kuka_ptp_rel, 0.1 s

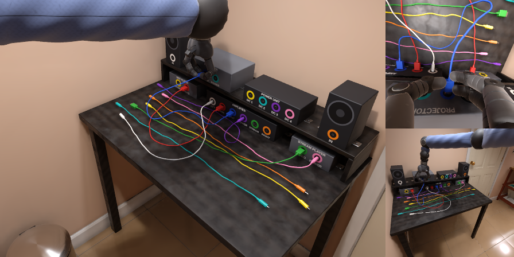R joints 65 69 -70 65 -73 -6 42, 773 -825 156, 18 0 -98, 75 65 14, 8, tips 0 -18 160, 15 9 161, -15 16 161. Torso joints 829. Base. Camera -411 -650 775, 80 -10 -60, -12 -99 1

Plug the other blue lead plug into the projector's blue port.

PTP_REL {A1 0.01, A2 -0.10, A3 -0.01, A4 -0.20, A5 0.03, A6 0.01, A7 -0.11}
GRIP(0.0)
